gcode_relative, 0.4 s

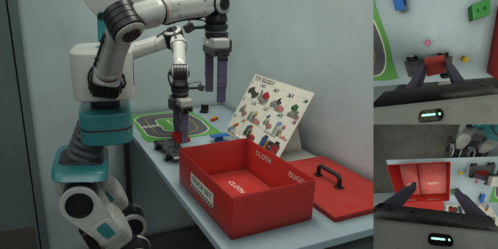R 374 -344 1105, 0 0 -100, 0 100 0, 128. L 323 -35 858, 0 1 -100, 22 -97 -1, 59. Base. Camera 66 -1469 1375, 18 93 -30, 98 -19 -1

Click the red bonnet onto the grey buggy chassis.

T2 G91 G1 X-18.6 Y-30.4 Z-13.9 A-0.1 B0.1 C-1.6 S49.1
